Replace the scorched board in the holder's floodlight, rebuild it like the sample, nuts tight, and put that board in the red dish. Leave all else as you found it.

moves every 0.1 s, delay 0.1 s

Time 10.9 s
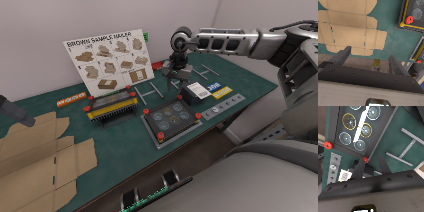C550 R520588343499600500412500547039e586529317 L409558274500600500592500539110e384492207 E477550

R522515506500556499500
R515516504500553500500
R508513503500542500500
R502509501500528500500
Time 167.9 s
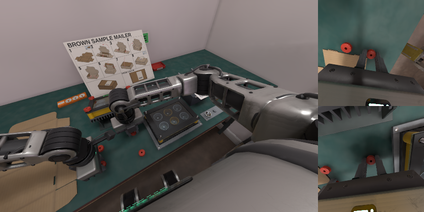C550 R471616302501600500588499548024e540556320 L446616269500600500549500413025e383538243 E477550

R500477500500497500500 L500484500e499490499
R500469500499496500500 L500479500e498488498
R503466501500495500500 L500475500e498484498
R509467501500495500500e502490502 L501474500e498485497
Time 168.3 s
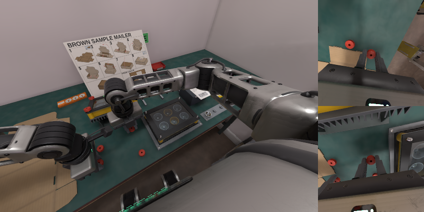C550 R471605302500600500585500552024e540552322 L446608269500600500549500413025e382533243 E477550

R522476504500495500500e521487505 L502474501500498500500e500487498
R536486506499495500500 L504477505500493500500e502487503
R548494509500495500500 L511483515500480500500
R554498510500495500500 L519489526500467500500
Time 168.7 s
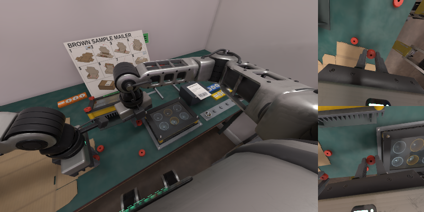C550 R482596304500600500581500559024e549547324 L447598270500600500556500417025e382528243 E477550

R557500510500495499500 L526494536500455500500
R557501510499495499500 L531498542500446500500
R557501510499495499500 L533500544500442499500e534503538
R557500510500495499500 L533500544501442499500e535502534
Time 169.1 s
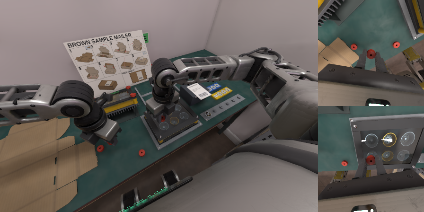C550 R507596308500600500576500565024e575544320 L459596286500600499596500473025e392528257 E477550

R557500510500496500500 L533500545501442500500e536504531
R556500511500496500500 L532501545501442500500e538505528
R554502510500495500500 L532501545501442500500e540504525
R548503509500495499500 L532500544501442500500e541504522
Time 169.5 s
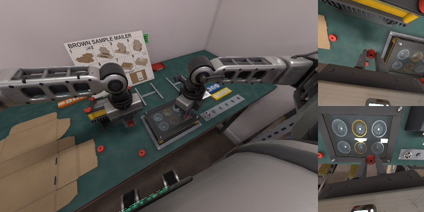C550 R528597312500600500572500569024e600539306 L471597303500600499589501546025e408530271 E477550

R535505506500496499500 L528502538501442500500e539503518
R521507504500496500500 L522505531501444500500
R509506502 L513507520501453500500
R503503500500499499500 L506508510501465500500
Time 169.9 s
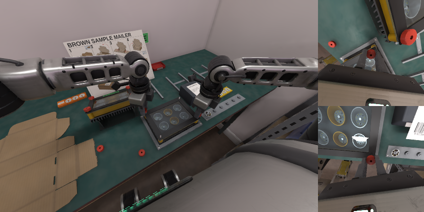C550 R544598315500600500567500574024e612535293 L485597320500600499515501599025e425531279 E477550

R500501500 L501505504501481500500
hold
hold
L499501500500500500500
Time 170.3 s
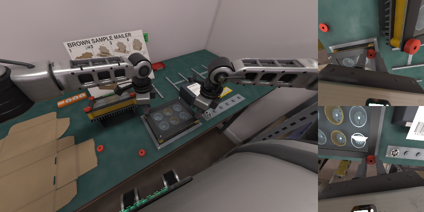C550 R544599315501600500566500575024e612535293 L485599322500600500491500600025e428533280 E477550

hold
R499501500
R499502501 L500501500
R500504501 L500503500
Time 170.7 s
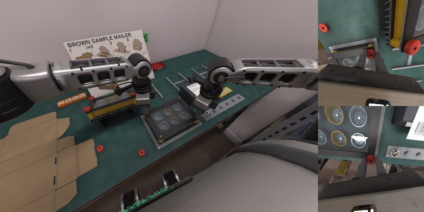C550 R544599315501600500567500575024e612535293 L485599322500600500491500600025e427533280 E477550

R500506501 L500506500
R499507500 L500506500
R499506500 L500505500
L500503500
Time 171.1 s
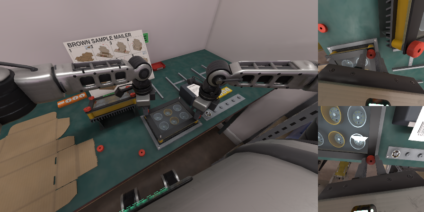C550 R544602316501600500567499575025e612536294 L485601322500600500491500600025e428534280 E477550

hold
hold
R499501500501524501500 L500501500500525500500
R499501500501549501500 L500501500500550500500e500498500
